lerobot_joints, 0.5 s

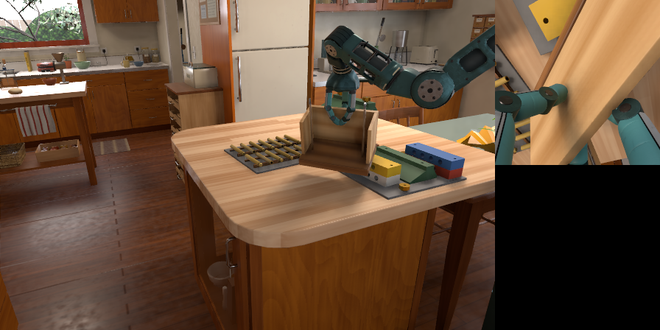R joints 56 39 83 -42 -109 -115, 298 -449 1097, 1 0 -100, 76 65 0, 5, tips 0 -20 151, 5 3 152, -5 3 152. Torso joints 834. Base. Camera 942 437 1377, -33 -87 -37, -93 37 -3
{"j1.pos": 56.3, "j2.pos": 38.6, "j3.pos": 82.6, "j4.pos": -42.1, "j5.pos": -109.1, "j6.pos": -115.3, "grip.pos": 3, "thumb_x.pos": 0.0, "thumb_y.pos": -19.9, "thumb_z.pos": 151.3, "index_x.pos": 4.9, "index_y.pos": 2.8, "index_z.pos": 152.0, "middle_x.pos": -5.4, "middle_y.pos": 3.1, "middle_z.pos": 151.7, "t1.pos": 834.4, "forward.pos": 0.0, "left.pos": 0.0, "turn_left.pos": 0.0}

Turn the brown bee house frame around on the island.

{"j1.pos": 47.7, "j2.pos": 35.0, "j3.pos": 89.0, "j4.pos": -41.8, "j5.pos": -109.4, "j6.pos": -107.1, "grip.pos": 15, "thumb_x.pos": 0.0, "thumb_y.pos": 2.4, "thumb_z.pos": 138.7, "index_x.pos": -25.3, "index_y.pos": -14.3, "index_z.pos": 125.7, "middle_x.pos": 23.6, "middle_y.pos": -13.9, "middle_z.pos": 125.6, "t1.pos": 834.8, "forward.pos": 0.0, "left.pos": 0.0, "turn_left.pos": 0.0}
